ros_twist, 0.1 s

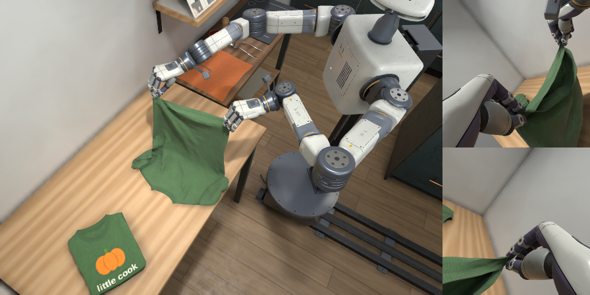R 813 -24 1073, 49 21 -85, 78 34 53, 0, tips 17 41 126, 24 54 126, 6 51 127, -13 47 122, -27 48 109. L 566 130 1072, 52 8 -85, -84 -13 -53, 0, tips 15 -38 125, 21 -52 126, 4 -52 126, -12 -47 122, -27 -49 110. Base. Camera 741 790 1917, -13 -55 -83, -99 14 7

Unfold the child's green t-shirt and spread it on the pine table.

right_twist: {linear: {x: 0.000, y: 0.000, z: 0.000}, angular: {x: 0.00, y: 0.00, z: 0.00}}
right_gripper: {position: 0.000}
right_thumb: {thumb_x: 0.000, thumb_y: 0.000, thumb_z: 0.000}
right_index: {index_x: 0.000, index_y: 0.000, index_z: 0.000}
right_middle: {middle_x: 0.000, middle_y: 0.000, middle_z: 0.000}
right_ring: {ring_x: 0.000, ring_y: 0.000, ring_z: 0.000}
right_little: {little_x: 0.000, little_y: 0.000, little_z: 0.000}
left_twist: {linear: {x: 0.000, y: 0.000, z: 0.000}, angular: {x: 0.00, y: 0.00, z: 0.00}}
left_gripper: {position: 0.000}
left_thumb: {thumb_x: 0.000, thumb_y: 0.000, thumb_z: 0.000}
left_index: {index_x: 0.000, index_y: 0.000, index_z: 0.000}
left_middle: {middle_x: 0.000, middle_y: 0.000, middle_z: 0.000}
left_ring: {ring_x: 0.000, ring_y: 0.000, ring_z: 0.000}
left_little: {little_x: 0.000, little_y: 0.000, little_z: 0.000}
cmd_vel: {linear: {x: 0.000, y: 0.000}, angular: {z: 0.00}}
